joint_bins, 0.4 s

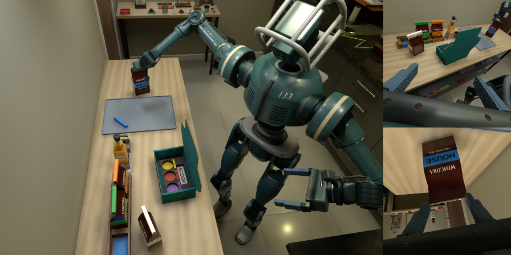R joints 47 112 -77 100 -130 73 -66, 191 -749 206, -21 -71 -67, 96 -26 -2, 70. L joints 2 61 25 127 -64 79 -34, 356 243 351, 29 -81 -51, -94 -34 0, 110. Torso joints 485. Base. Camera 850 321 997, -50 -49 -72, -73 68 5

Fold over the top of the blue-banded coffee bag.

124 123 122 104 131 110 120 153 128 128 128 128 128 128 128 255 128 128 128 128
